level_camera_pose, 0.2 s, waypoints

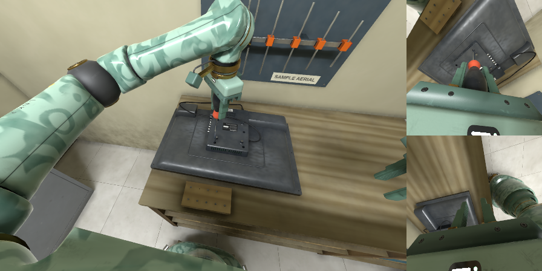R 371 294 100, -1 100 0, -20 0 -98, 30. L 45 306 327, -1 100 1, -42 -2 91, 35. Base. Head 11 53. Camera 1262, 0 80 60, 100 0 0
R593574275499600500480500402030 L511577332499600501458498591035 B500500500 E500500

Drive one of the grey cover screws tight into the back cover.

R593574275499600500480499402030 L511577332498600502489498599000
